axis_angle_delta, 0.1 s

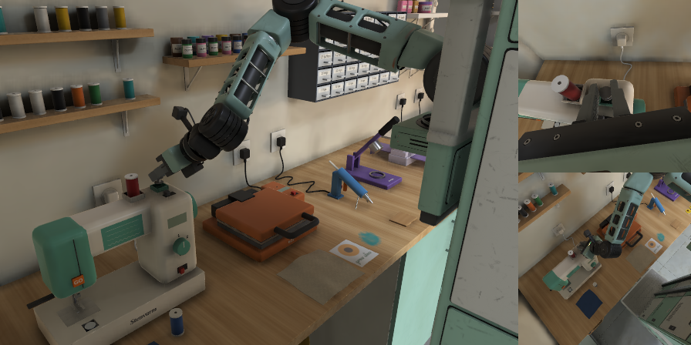R 703 278 300, 77 24 -59, 30 -95 0, 19. Camera -58 716 653, 65 -65 -38, -71 -71 0

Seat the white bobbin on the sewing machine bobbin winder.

position: 0.0 0.1 -0.5; gripper: 1.3
